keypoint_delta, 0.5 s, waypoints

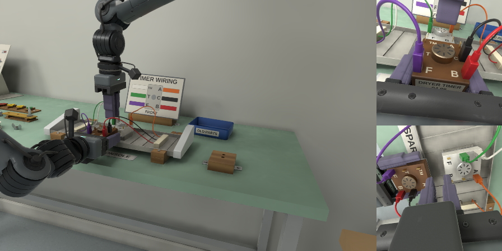R -218 217 767, 1 100 4, 25 -5 97, 16. L -228 279 730, 26 7 96, 97 0 -26, 62. Base. Camera 309, 2 30 95, 100 -7 0

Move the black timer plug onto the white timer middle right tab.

R490495433504501513504497513 L500500500490499503509499498 B500500500
